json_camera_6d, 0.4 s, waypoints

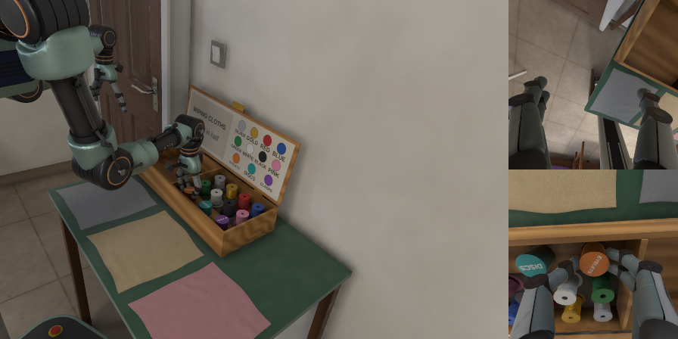R -215 72 1122, -9 84 53, -66 -45 60, 34, tips 0 -26 145, 12 25 147, -12 26 147. L -540 -246 1240, -13 86 50, 89 32 -32, 126, tips 0 75 145, 12 -74 147, -12 -74 147. Base. Camera 736, 13 -86 -50
{"right": {"position": [-0.215, 0.072, 1.122], "rotation": [-0.746, 0.298, -0.595, -0.659, -0.452, 0.600], "gripper": 0.034, "thumb": [0.000, -0.026, 0.145], "index": [0.012, 0.025, 0.147], "middle": [-0.012, 0.026, 0.147]}, "left": {"position": [-0.540, -0.246, 1.240], "rotation": [0.438, -0.402, 0.804, 0.890, 0.322, -0.324], "gripper": 0.126, "thumb": [0.000, 0.075, 0.145], "index": [0.012, -0.074, 0.147], "middle": [-0.012, -0.074, 0.147]}, "base": [0.000, 0.000, 0.000]}

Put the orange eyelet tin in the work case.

{"right": {"position": [-0.215, 0.074, 1.123], "rotation": [-0.746, 0.297, -0.596, -0.660, -0.452, 0.600], "gripper": 0.020, "thumb": [0.000, -0.021, 0.144], "index": [0.012, 0.020, 0.146], "middle": [-0.012, 0.021, 0.146]}, "left": {"position": [-0.540, -0.246, 1.240], "rotation": [0.438, -0.402, 0.804, 0.890, 0.321, -0.325], "gripper": 0.126, "thumb": [0.000, 0.075, 0.145], "index": [0.012, -0.074, 0.147], "middle": [-0.012, -0.074, 0.147]}, "base": [0.000, 0.000, 0.000]}
